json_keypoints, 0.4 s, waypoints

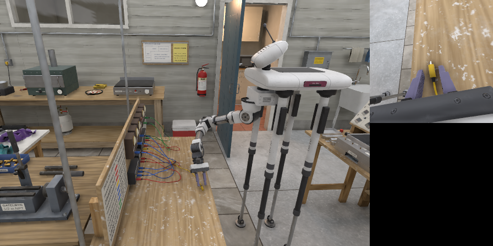R 590 260 31, -9 65 -76, 99 13 -1, 32. Base. Camera 806 1383 889, -9 -92 -37, -100 9 1
{"arm": {"points": [600.7, 182.4, 122.2, 563.9, 256.7, 31.6, 615.1, 263.3, 31.0]}, "base": [0.0, 0.0, 0.000]}

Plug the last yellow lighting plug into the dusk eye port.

{"arm": {"points": [598.9, 187.9, 104.8, 563.3, 262.6, 14.1, 614.7, 268.5, 13.5]}, "base": [0.2, 0.0, 0.000]}
